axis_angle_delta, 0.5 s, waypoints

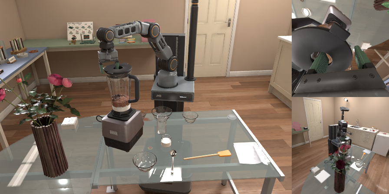R 496 -280 500, -1 0 -100, 51 -86 -1, 72. Base. Camera 1635 140 927, -88 -17 -45, -18 98 -3

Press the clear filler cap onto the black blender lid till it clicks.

position: -0.4 1.4 2.4; rotation: -0.45 -0.01 0.90 2.2
base: 0.0 0.0 0.0
